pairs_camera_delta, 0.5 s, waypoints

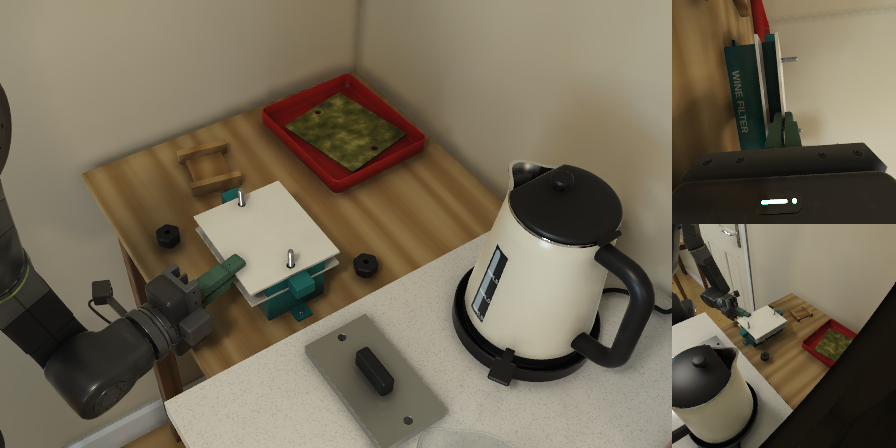R -132 57 983, 66 -53 52, 3 -68 -73, 3. Camera 838, 3 -68 -73

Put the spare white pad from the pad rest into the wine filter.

position x=+0 y=+0 z=+0 rotation rx=+0.0 ry=-0.3 rz=-0.3 grip=+15
